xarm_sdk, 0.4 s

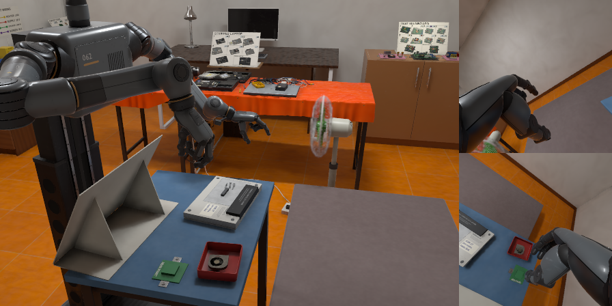R 509 -123 1112, -37 -3 -93, 93 7 -37, 35, tips 17 21 124, 26 72 125, 6 73 125, -13 40 67. L 426 504 919, 42 20 -89, -80 -37 -47, 50, tips 17 -1 124, 28 -91 125, 6 -43 75, -13 -40 66. Base. Camera 1038 -911 1558, -42 80 -42, 89 46 -2
right.set_servo_cartesian([509.5, -122.8, 1112.4, -158.1, 0.2, 94.3])
right.set_gripper_position(312)
right.move_thumb(16.8, 20.8, 123.8)
right.move_index(25.8, 72.3, 124.7)
right.move_middle(5.6, 72.6, 124.8)
right.move_ring(-13.1, 40.4, 66.8)
left.set_servo_cartesian([426.2, 503.8, 918.6, -152.3, 0.5, -65.0])
left.set_gripper_position(442)
left.move_thumb(16.7, -0.9, 123.5)
left.move_index(27.6, -91.3, 125.2)
left.move_middle(5.6, -43.5, 74.8)
left.move_ring(-13.1, -40.1, 66.2)
base.move(0.0, 0.0, 0.0)

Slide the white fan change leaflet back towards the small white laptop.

right.set_servo_cartesian([503.9, -122.4, 1115.0, -158.5, 0.2, 94.3])
right.move_thumb(16.4, 20.5, 124.1)
right.move_index(25.6, 72.5, 124.8)
right.move_middle(5.6, 72.3, 125.2)
right.move_ring(-13.1, 40.4, 66.9)
left.set_servo_cartesian([421.5, 503.9, 920.7, -152.0, 0.4, -65.0])
left.set_gripper_position(444)
left.move_thumb(16.8, -0.8, 123.5)
left.move_index(27.4, -91.5, 125.2)
left.move_middle(5.6, -43.5, 74.9)
left.move_ring(-13.3, -40.0, 65.8)
base.move(-87.3, -0.6, 1.1)
